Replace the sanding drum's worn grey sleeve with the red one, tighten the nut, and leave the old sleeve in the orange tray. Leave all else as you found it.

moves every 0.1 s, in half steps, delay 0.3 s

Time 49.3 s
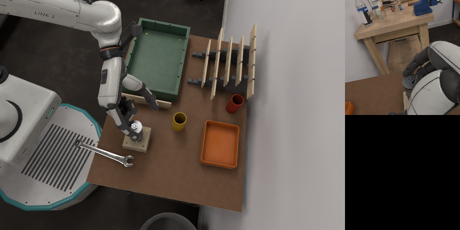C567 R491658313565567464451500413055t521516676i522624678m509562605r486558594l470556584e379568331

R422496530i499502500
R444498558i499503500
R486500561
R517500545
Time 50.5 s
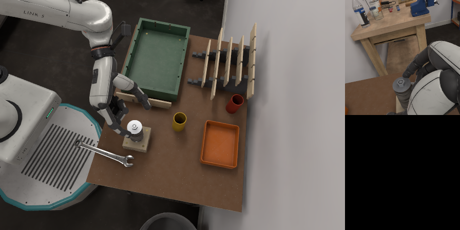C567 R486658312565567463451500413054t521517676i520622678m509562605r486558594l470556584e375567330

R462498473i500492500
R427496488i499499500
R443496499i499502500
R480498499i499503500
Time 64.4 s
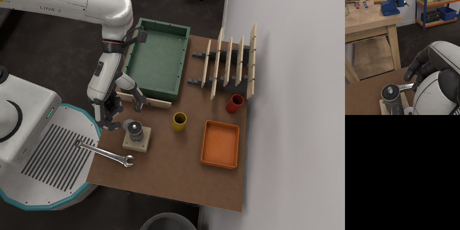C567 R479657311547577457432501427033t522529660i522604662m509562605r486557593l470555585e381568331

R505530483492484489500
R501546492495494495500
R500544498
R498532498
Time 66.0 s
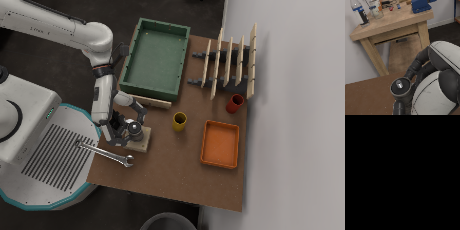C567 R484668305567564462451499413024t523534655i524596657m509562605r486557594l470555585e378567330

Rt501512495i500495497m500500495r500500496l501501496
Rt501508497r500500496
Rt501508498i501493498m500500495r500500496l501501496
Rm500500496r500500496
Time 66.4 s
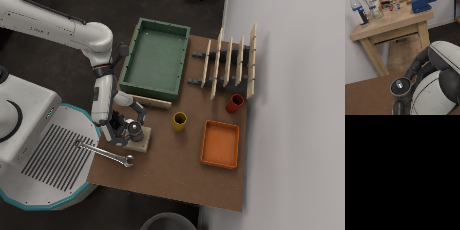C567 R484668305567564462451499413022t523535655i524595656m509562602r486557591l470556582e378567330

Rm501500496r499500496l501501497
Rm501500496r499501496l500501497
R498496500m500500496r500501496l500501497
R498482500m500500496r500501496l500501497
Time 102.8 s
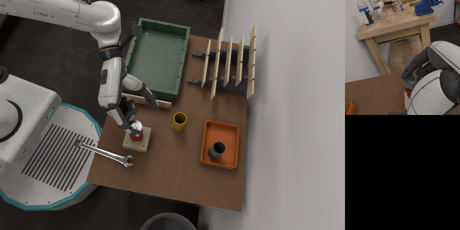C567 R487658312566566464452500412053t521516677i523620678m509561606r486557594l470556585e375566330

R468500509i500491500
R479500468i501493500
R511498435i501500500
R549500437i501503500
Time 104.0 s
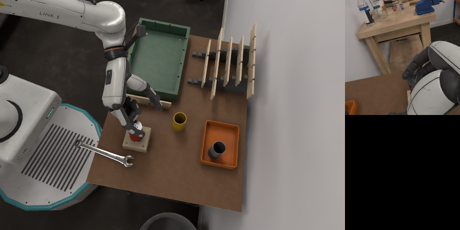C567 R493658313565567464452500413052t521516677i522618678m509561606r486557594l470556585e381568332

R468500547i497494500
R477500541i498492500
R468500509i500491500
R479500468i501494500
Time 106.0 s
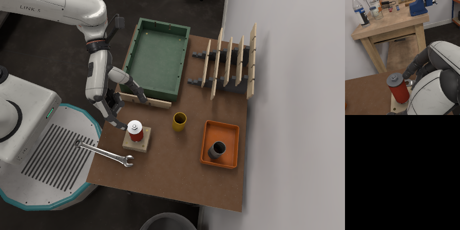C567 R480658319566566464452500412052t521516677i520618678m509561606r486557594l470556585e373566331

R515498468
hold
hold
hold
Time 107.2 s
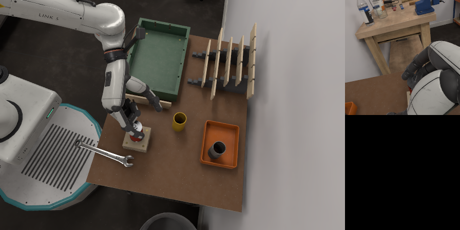C567 R493658313565567464451500413053t521516677i522619678m509561606r486557594l470556585e381568332

R455500537i498493500
R473500550i499491500
R475500526i500490500
R471500489i500491500
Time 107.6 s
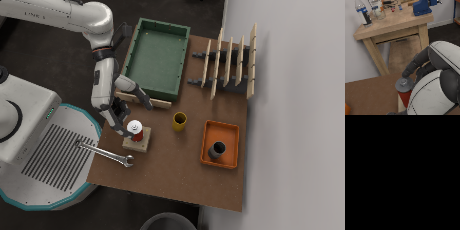C567 R484658313566566464452500412054t521516677i522622678m509561606r486557594l470556585e374566330

R494500448i500498500
R530498430i500503500
R561500449i501504500
R576500484
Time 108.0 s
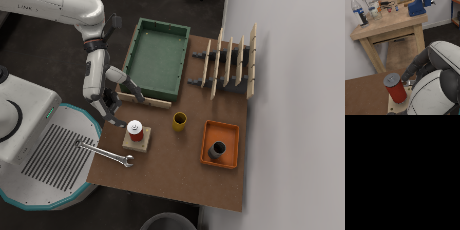C567 R478658318566566464452500412050t521516677i521613678m509561606r486557594l470556585e371566330

R560498520
R530498537i500501500
R492498521
R464500498
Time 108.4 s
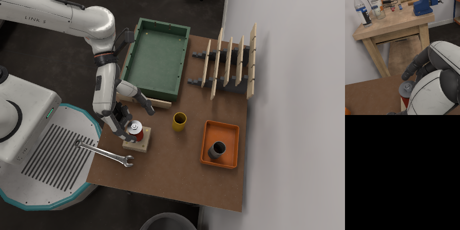C567 R489659309565567464452500412051t521516677i521616678m509561606r486557594l470556585e377567330

R444500497i498498500
R439500514
R455500537i497494499
R474500548i498492499
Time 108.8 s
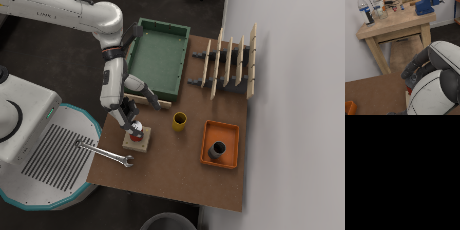C567 R490658312565567464452500412052t521516677i523619678m509561606r486557594l470556585e379568331

R475500526i499491500
R471500489i501492500
R494500450i501500500
R531498432i501503500
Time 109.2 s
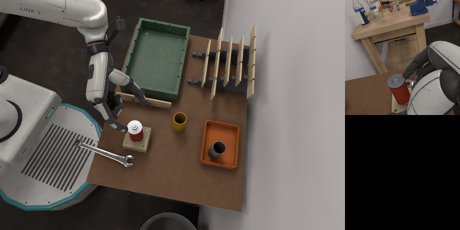C567 R481658318566566464452500412053t521516677i520620678m509561606r486557594l470556585e373566331

R563500452
R574500484
R558498520
R530498537
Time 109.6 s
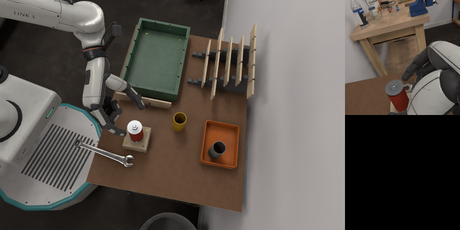C567 R481658311566566464452500412051t521516677i521615678m509561606r486557594l470556585e371566328

R494498523
R466500498
R444500497i499496500
R437500514i498496500
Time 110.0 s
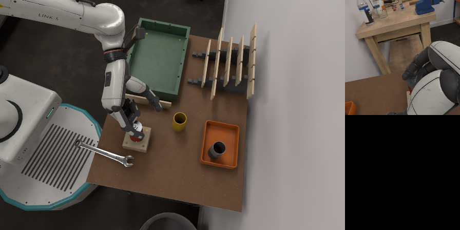C567 R493659313565567464452500413053t521516677i522620678m509561606r486557594l470556585e381568332

R455498537i498493500
R475498551i499492500
R475500528i500491500
R471500489i501491500
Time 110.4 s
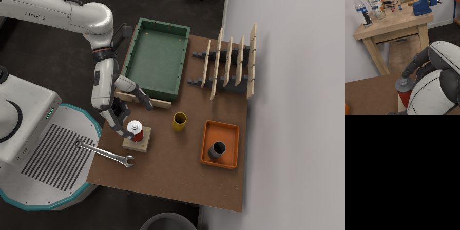C567 R484659313566566464452500412054t521516677i522621678m509561606r486557594l470556585e374566330

R494500450i500499500
R524498431i500503500
R524500451
hold
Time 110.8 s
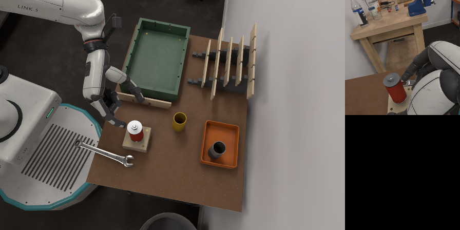C567 R478659318565566464452500412050t521516677i521613678m509561606r486557594l470556585e371566330

hold
hold
R537498496
R571498498
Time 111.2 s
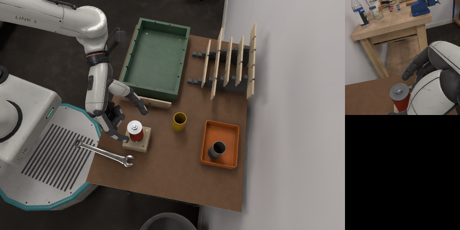C567 R482659309565567464452500412051t521516677i521616678m509561606r486557594l470556585e371566328

R562500518
R528500537
R492498523
R466498498
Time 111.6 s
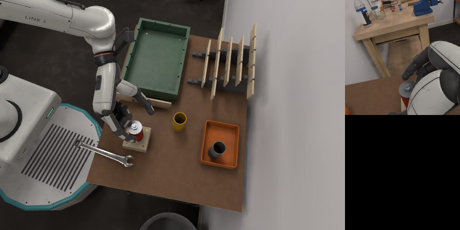C567 R489659309565567464452500413051t521516677i521616678m509561606r486557594l470556585e378567330

R444498497
R439498512i498495500
R453500537
R473500550i499492500
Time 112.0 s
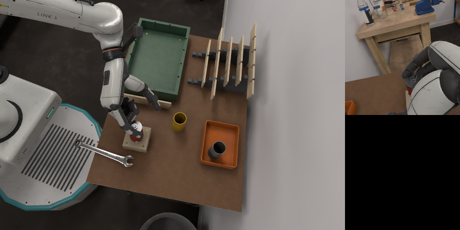C567 R491659312565567464452500412053t521516677i522620678m509561606r486557594l470556585e379568331

R475500528i500490500
R471500489
R494500448i501498500
R524498431i501503500
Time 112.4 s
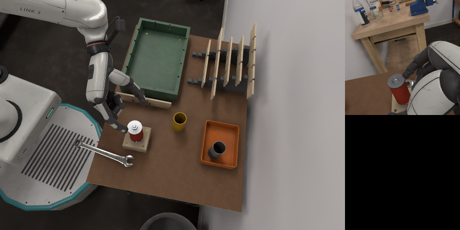C567 R481658318566566464452500412054t521516677i520621678m509561606r486557594l470556585e373566331

R524500453
R507498483i500503500
hold
R498498500
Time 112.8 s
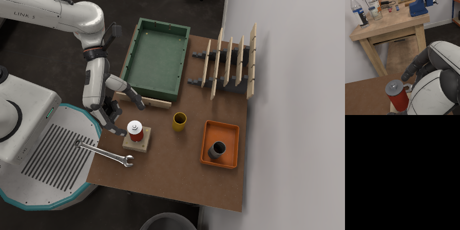C567 R481659311566567464452500412050t521516677i521613678m509561606r486557594l470556585e371566328

R506500499
R537500498
R565498499
R560498518
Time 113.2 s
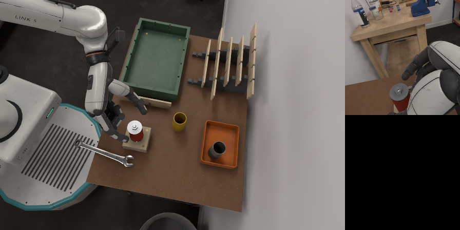C567 R482658309565567464452500412051t521516677i521616678m509561606r486557594l470556585e371566328

R528498537
R490498523
R464500498
R442502495
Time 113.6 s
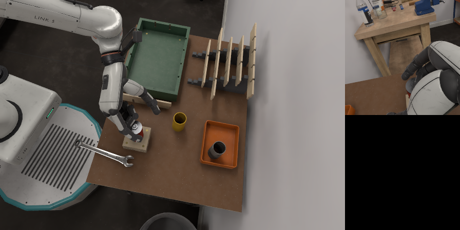C567 R493659310565567464451500413051t521516677i521616678m509561606r486557594l470556585e380568331

R440500510
R450504532
R468510545i496502499
R470510523i495499499
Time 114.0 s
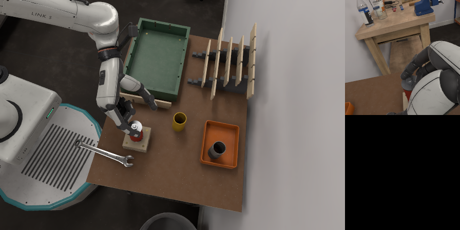C567 R488658313566566464453500412050t521516677i525615679m509561606r486557594l470556585e377567330

R469506489i495495499
R494500450i499498500
R524498431i501499501
R524500451i502500501
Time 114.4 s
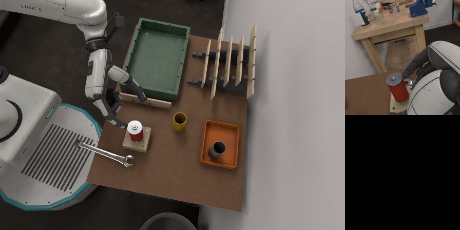C567 R479658319565566463452499412052t521516677i521618678m509561606r486557594l470556585e373566331

hold
Ri501500500
hold
R505498497
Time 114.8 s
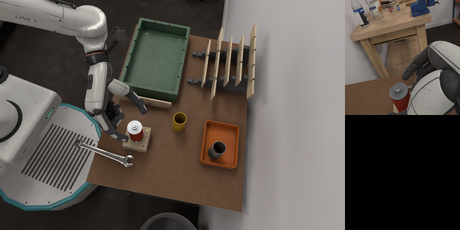C567 R482659309565567464452500412052t521516677i520617678m509561606r486557594l470556585e371566328

R537498496
R565498499
R558500520
R528500537
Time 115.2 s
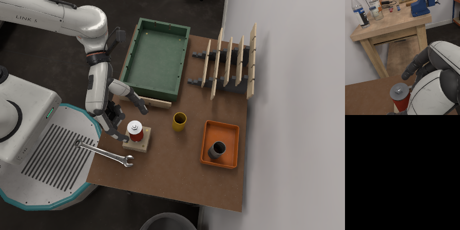C567 R482659309565567464452500412052t521516677i521617678m509561606r486557594l470556585e372566328

R492498521
R464498496500498500500
R444498497i498496500
R439498512i498496499
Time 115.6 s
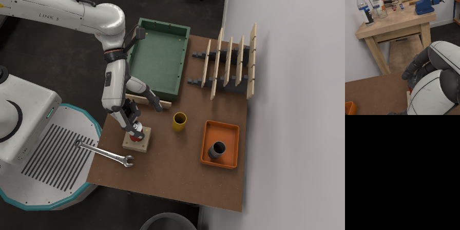C567 R493659313565567464451500413052t521516677i522618678m509561606r486557594l470556585e382568332

R451502537i497494499
R474500548i498492499
R475500526i499491500
R471500489i500491500
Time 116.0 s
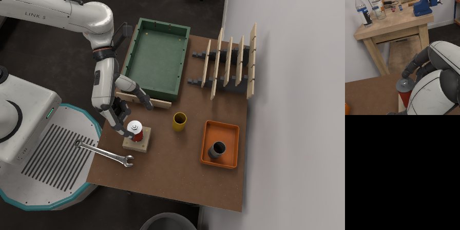C567 R483658314565567464453499412054t521516677i521622678m509561606r486557594l470556585e373566330

R494500450i501499500
R524500431i501503500
R524500451
Ri500503501
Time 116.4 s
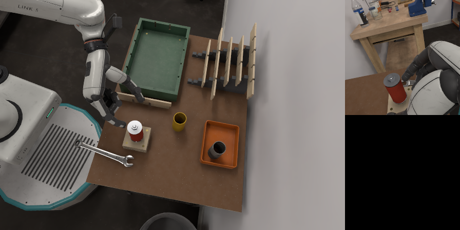C567 R478659318565567464452499412050t521516677i520613678m509561606r486557594l470556585e371566330

hold
R498498500
R498496498t500503500i501497500
R498480498t501506496i501491491
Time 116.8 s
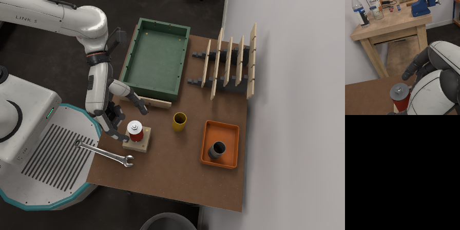C567 R482659309565567464452500412051t521516677i521616678m509561606r486557594l470556585e371566328

R493464495504498501500t501511488i501489485
R474464486518492503500t501511481i502488479
R455476476533486507500t500506486i502490487
R442492472543480509500t500503491i502490493
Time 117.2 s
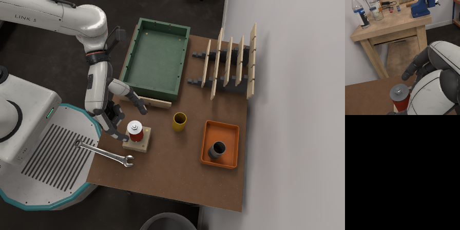C567 R482657309565567464452500412046t522519676i522612677m509561606r486557594l470556585e371566328

R436506471549476510500t501507495i501491499
R438512472549476510500t502512496
R446510473545478509500t500503499i500498499m500500499r500500499l500500499
R451510476541480511500t500496500i500499500m500501500r500499500l500499500
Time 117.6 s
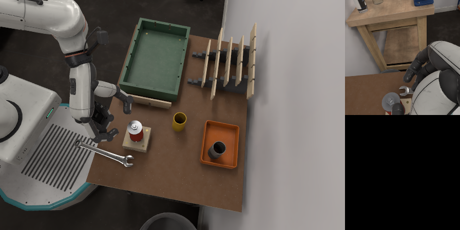C567 R474653306564575486460517410028t523530658i524597657m509561606r486557594l470556585e350564319

R455512478539482510500t500499500r500499500
R457514479537482510500t501505499r500500501
R457514479537482510500t501507499
R455514478539480508500t501508497i501493497m500500498r500501498l501501499
